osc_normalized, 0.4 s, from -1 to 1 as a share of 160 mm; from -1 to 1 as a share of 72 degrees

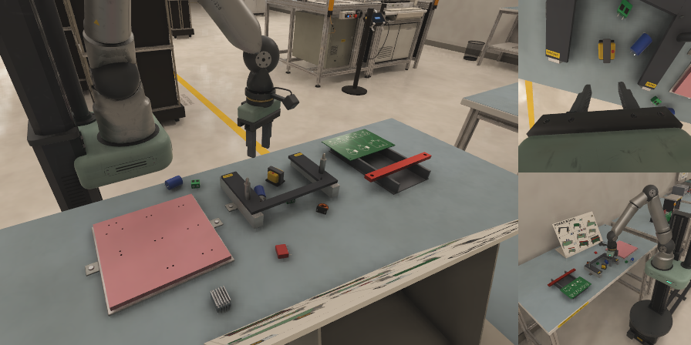R 301 -280 79, 0 0 -100, -92 -39 0, 50. Base. Camera -47 -850 460, 43 70 -56, 86 -51 2

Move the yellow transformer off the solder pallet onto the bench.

[0.054, -0.213, 0.043, 0.003, -0.006, -0.031, 0.09, 0.000, 0.000, 0.000]
